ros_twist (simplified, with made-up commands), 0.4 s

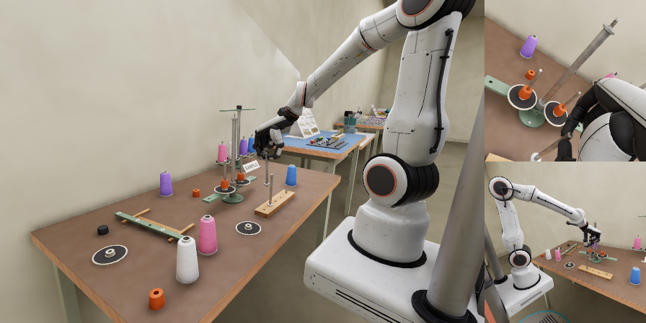R 532 -153 205, 1 -1 -100, 100 -5 1, 0, tips 24 52 154, 27 77 157, 9 64 90, -14 60 80, -31 60 73. Base. Camera -11 640 458, 62 -74 -27, -76 -65 3

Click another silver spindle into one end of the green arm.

twist: {linear: {x: 0.086, y: 0.212, z: 0.084}, angular: {x: 0.00, y: -0.01, z: 0.04}}
gripper: {position: 0.000}
thumb: {thumb_x: 0.000, thumb_y: 0.000, thumb_z: 0.000}
index: {index_x: 0.000, index_y: 0.000, index_z: 0.000}
middle: {middle_x: 0.000, middle_y: 0.000, middle_z: 0.000}
ring: {ring_x: 0.001, ring_y: 0.004, ring_z: -0.002}
little: {little_x: 0.000, little_y: 0.000, little_z: 0.000}
cmd_vel: {linear: {x: 0.000, y: 0.000}, angular: {z: 0.000}}
